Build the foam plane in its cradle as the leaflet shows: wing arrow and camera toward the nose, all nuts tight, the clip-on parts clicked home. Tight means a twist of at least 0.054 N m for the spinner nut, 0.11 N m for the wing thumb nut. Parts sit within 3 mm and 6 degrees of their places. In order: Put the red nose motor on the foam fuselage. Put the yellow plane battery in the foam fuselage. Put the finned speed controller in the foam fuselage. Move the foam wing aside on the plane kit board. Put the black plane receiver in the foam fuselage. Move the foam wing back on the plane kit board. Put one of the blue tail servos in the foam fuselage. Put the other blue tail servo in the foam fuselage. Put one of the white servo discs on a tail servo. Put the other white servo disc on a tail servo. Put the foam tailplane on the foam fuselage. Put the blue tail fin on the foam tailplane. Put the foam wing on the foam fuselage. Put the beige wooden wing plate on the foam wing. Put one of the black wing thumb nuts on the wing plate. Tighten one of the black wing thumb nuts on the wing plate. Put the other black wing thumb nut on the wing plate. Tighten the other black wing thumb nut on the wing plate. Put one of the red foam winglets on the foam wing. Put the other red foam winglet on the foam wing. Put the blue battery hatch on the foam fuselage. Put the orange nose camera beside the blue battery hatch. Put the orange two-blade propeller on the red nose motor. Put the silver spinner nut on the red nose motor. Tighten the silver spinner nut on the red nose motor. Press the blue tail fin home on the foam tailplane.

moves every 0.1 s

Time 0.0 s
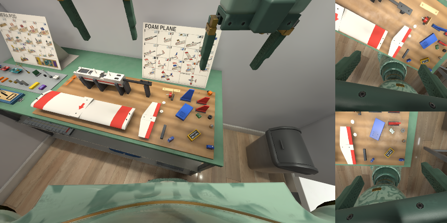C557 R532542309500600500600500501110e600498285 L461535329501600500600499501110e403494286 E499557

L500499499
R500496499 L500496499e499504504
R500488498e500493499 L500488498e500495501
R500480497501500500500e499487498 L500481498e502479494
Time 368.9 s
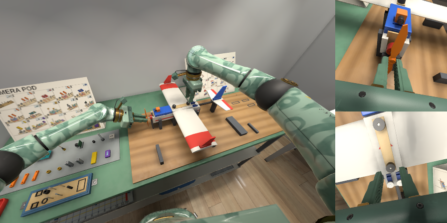C546 R527601368501600500469500595032e574550314 L467619350582550528532501405013e390576272 E492546

R500503500
R500507500
R500510499499500501500 L502500500
R501512499 L504499500
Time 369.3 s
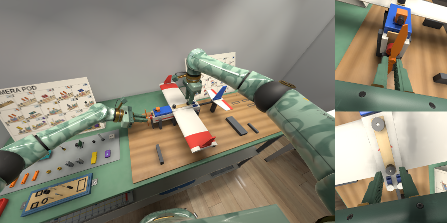C546 R527604368501600499469501595032e574552314 L467619350582550528532501405013e390576272 E492546

R501513500 L504499500
R500512500 L504499501
R499507499
R500502499
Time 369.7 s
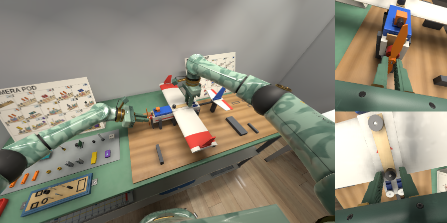C546 R527608368501600499469501595032e573555313 L469619350582550528532501405013e391576273 E492546

hold
hold
hold
hold
R500499499500500500482
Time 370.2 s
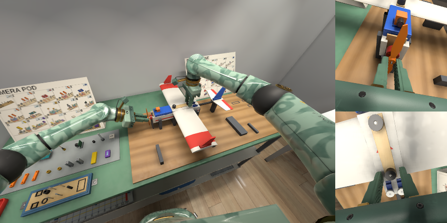C546 R527608368501600499469501595032e573555313 L469619350582550528532501405013e391576273 E492546

hold
hold
R500500500
hold
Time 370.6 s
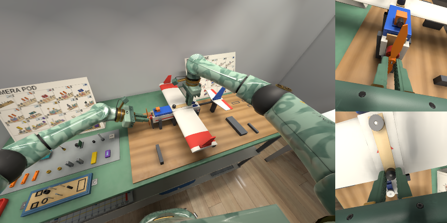C546 R527608368501600499469501595018e573555313 L469619350582550528532501405013e391576273 E492546

R500502500501499500494
R500503500
R500502500500500500500
hold
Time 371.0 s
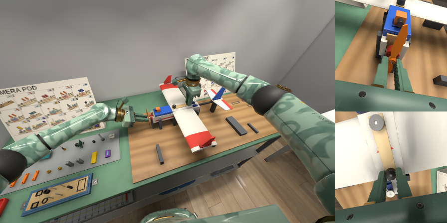C546 R527609368501600500469501595018e573555313 L469619350582550528532501405013e391576273 E492546

hold
hold
L501500500
L503500501
L503500501
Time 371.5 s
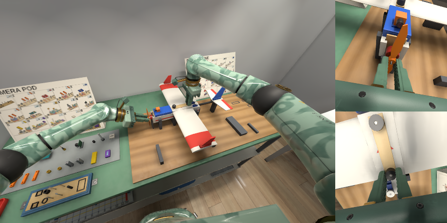C546 R527608368501600500469501595018e573555313 L469619350582550528532501405013e391576273 E492546

L503499501
R499502499
hold
hold
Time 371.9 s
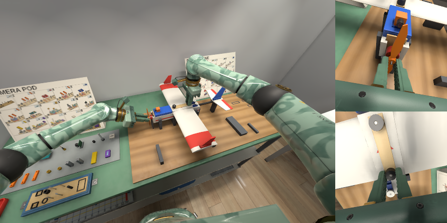C546 R527608368501600500469500595018e573555313 L469619351582550528532501405013e391576273 E492546

R498502499 L504499501
R497502499 L506499501
R496502498 L509499502
R495502498 L511499503
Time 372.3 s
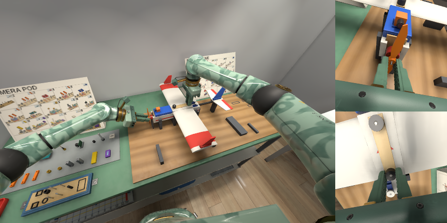C546 R527609368502600500470500595018e573555313 L470619351582551528532501405013e392576274 E492546

hold
R495502498 L509499501
R497502499 L506499500
R498502499 L502499499
R500502499 L500499498
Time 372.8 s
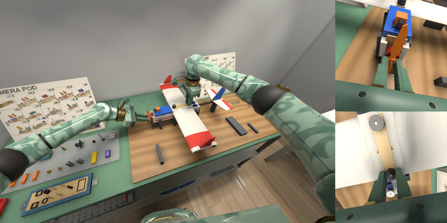C546 R527608368502600500469500595018e573555313 L470619351582551528532501405013e391576273 E492546

L499499498
R501502500 L498499498
L499500499
hold
